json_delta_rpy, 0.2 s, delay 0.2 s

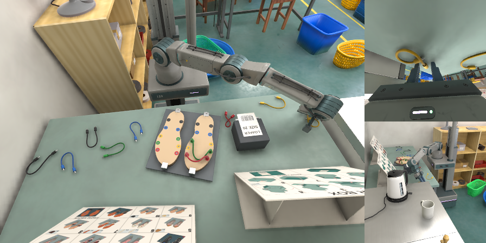R 424 638 816, -47 34 -82, -59 -81 -1, 29. Camera 884 64 1516, -57 -2 -82, 8 99 -8

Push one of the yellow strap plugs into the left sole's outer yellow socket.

{"arm": {"position": {"x": 0.8, "y": 0.0, "z": 2.5}, "grip": 0.18}}
